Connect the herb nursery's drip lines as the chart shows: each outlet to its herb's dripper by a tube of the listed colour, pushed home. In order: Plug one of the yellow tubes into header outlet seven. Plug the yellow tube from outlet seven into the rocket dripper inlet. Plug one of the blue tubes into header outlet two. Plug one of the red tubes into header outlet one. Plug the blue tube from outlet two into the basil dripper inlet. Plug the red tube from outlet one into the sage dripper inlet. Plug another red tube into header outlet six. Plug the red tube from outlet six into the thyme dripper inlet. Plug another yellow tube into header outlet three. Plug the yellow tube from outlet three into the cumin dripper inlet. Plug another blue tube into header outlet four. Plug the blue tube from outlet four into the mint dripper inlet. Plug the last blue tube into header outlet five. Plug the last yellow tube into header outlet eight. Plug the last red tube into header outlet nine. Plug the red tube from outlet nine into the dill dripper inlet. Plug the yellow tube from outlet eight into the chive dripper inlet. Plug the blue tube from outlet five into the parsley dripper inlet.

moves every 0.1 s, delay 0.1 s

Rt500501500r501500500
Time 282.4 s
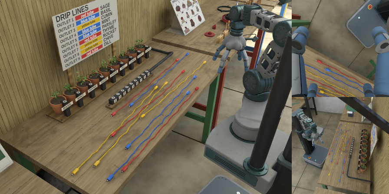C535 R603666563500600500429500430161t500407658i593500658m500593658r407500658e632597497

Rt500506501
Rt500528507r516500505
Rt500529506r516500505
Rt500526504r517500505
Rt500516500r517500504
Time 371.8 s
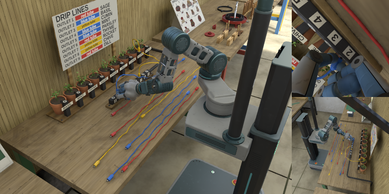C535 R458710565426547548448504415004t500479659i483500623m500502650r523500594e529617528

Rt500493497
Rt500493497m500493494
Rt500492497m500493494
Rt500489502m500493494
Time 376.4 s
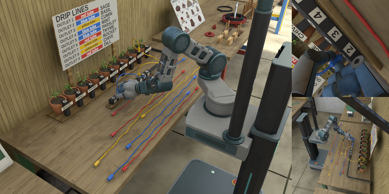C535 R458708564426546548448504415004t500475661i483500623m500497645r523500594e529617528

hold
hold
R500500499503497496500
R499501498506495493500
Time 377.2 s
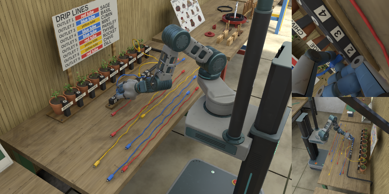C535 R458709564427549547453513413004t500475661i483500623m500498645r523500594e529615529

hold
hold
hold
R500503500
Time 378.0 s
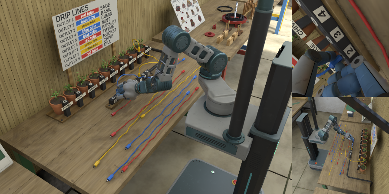C535 R458709564426548547453513413004t500475661i483500623m500498645r523500594e529616528

R500510500
R500508499
R500506499
R500501499
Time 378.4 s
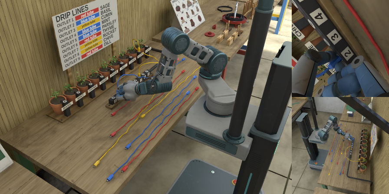C535 R458711564426548548453513413004t500475661i483500623m500498645r523500594e528618528

R500497499
R499497499499500500500
R499497499
hold
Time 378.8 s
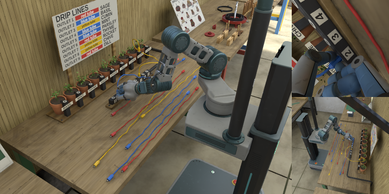C535 R458711564427549547453513413004t500476661i483500623m500498646r523500594e529617528

hold
Rt500493498m500499500
Rm500500499
Rt500493498m500501500
Rt500493497m500501500
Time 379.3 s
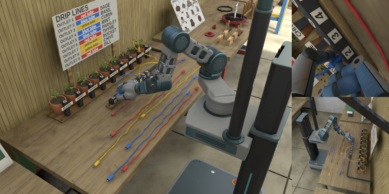C535 R458710564426549547453513413007t500471659i483500623m500497645r523500594e529616528

Rt500490499
Rt500488500
Rt500493501
Rt500498500
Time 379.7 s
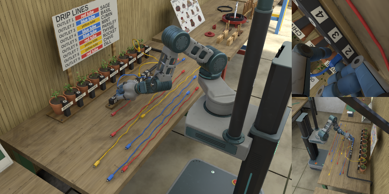C535 R458710564426549547453513413019t500460657i483500623m500498646r523500594e529616528

hold
hold
R506498496t500501500
R514495492
R521491486
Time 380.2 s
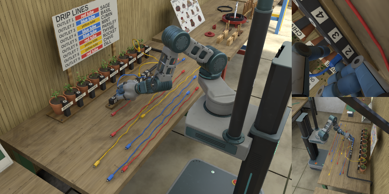C535 R458710563426549547453513413021t500458658i483500623m500498646r523500594e529616528

R526486484
R527476482499501500500
R526465483497502501500
R519459486490507505500
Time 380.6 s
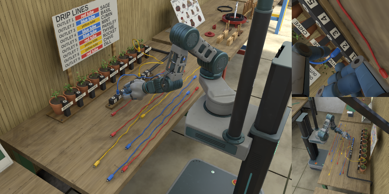C535 R469703557426549547453512413021t500459658i483500623m500498646r523500594e539610524

R511459489483512508500
R504463492479514510500
R500467494478515510500
R498473496478515510500
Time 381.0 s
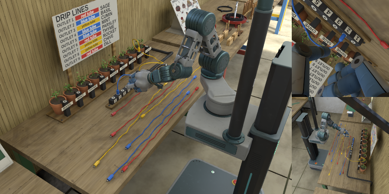C535 R474687552428551546441489420021t500459658i483500623m500498646r523500594e555597531

R498479496478515511500
R498486496478516511500
R498490495479516510500e502495508
R499494495479516510500
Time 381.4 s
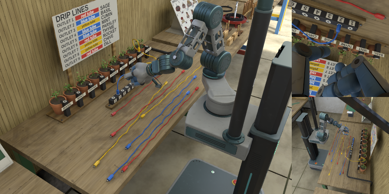C535 R474678550430555545430456444021t500459658i483500623m500498646r523500594e562593537

R498496495479516510500
R500496495479517510500e500497504
R499497495479517510500
R498499495479517510500
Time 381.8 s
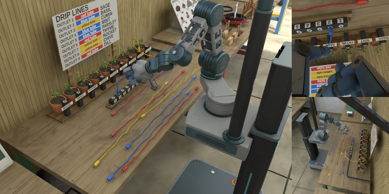C535 R474676548432559544428433479021t500459658i483500623m500498646r523500594e562592540

R500499496479517509500e499498503
R500499495480517509500
R498500495480518509500
R500499495480519509500
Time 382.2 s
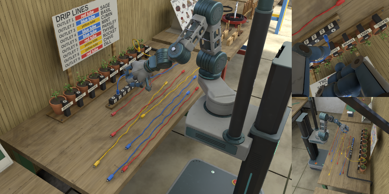C535 R473675546435563542438424518021t500459658i483500623m500498646r523500594e562591541

R501499495480519509500
R499501495481518509500e498499502
R499501495481518509500
R499502495481519509500
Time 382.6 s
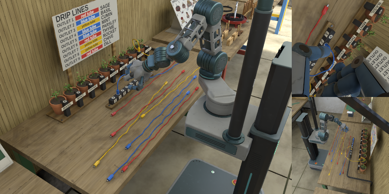C535 R473675544437566541458427555021t500459658i483500623m500498646r523500594e562591541

R501502495481520509500
R500504494481520509500
R499505494481520508500
R500507494481520508500
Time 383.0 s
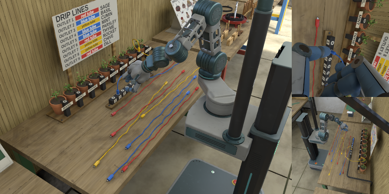C535 R473677541440570539487443581021t500459658i483500623m500498646r523500594e561592540

R500509495481520509500e495500499
R500518495482520508500
R500527494482520508500
R501531494482521508500
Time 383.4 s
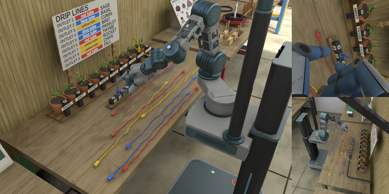C535 R473681539443573537519468593021t500459658i483500623m500498646r523500594e559593539

R501533494483521507500
R500538495485518506500
R500541496488514505500
R501536498493508503500
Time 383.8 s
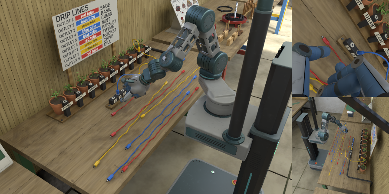C535 R473696537446576536548493588021t500459658i483500623m500498646r523500594e552597533

R501527500
R501515500
hold
hold
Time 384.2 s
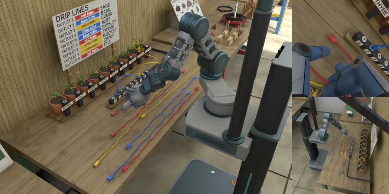C535 R473708536446577535554500584021t500459658i483500623m500498646r523500594e547602529

hold
Rm500494498
hold
Rm500495498
hold
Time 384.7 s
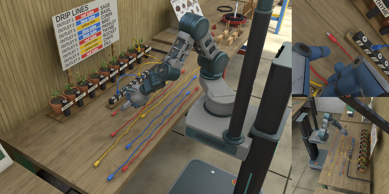C535 R473708536446577535554500584018t500459658i483500623m500495645r523500594e547602529

Rm500498498
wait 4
R491504504
R482508510
R474511515499500500500
